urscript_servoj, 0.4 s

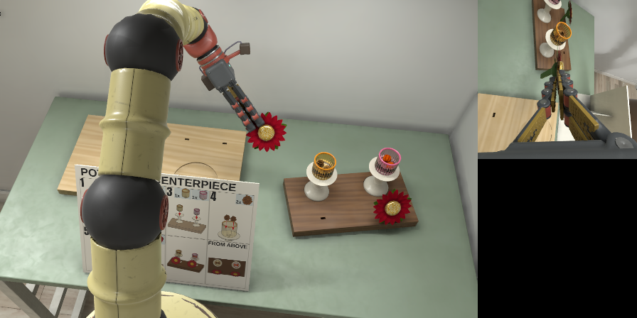R joints 0 33 19 76 -36 80 -90, 615 -161 248, -35 -58 -73, -86 -11 50, 2. Torso joints 255. Base. Camera -149 -169 1135, 59 3 -81, 8 -100 2
servoj([0.0011, 0.5764, 0.3346, 1.3233, -0.6320, 1.3903, -1.5741])
rq_move(252)
set_torso([0.255])
set_base([0.000, 0.000, 0.0000])

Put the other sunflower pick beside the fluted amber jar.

servoj([0.1273, 0.4062, 0.4047, 1.5217, -0.7377, 1.2376, -1.6187])
rq_move(255)
set_base([0.000, 0.000, -0.0001])
